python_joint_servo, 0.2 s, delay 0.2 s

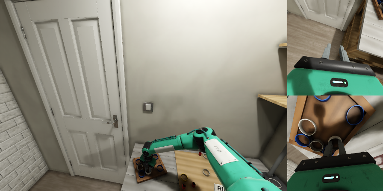R joints 70 39 -108 79 79 -59 100, 602 -286 806, -3 -2 -100, -82 -58 3, 20. L joints 38 58 -92 125 -7 -52 76, 434 189 863, 63 -27 -73, -40 -91 -1, 30. Torso joints 773. Base. Camera 140 -38 1605, 85 -38 -35, -41 -91 0
right.servo_j([1.225, 0.683, -1.887, 1.371, 1.383, -1.032, 1.743])
right.gripper.move(0.020)
left.servo_j([0.662, 1.010, -1.611, 2.181, -0.114, -0.903, 1.319])
left.gripper.move(0.030)
torso.move(0.773)
base.move(0.000, 0.000, 0.000)

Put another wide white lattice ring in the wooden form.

right.servo_j([1.209, 0.676, -1.887, 1.356, 1.376, -1.020, 1.741])
right.gripper.move(0.024)
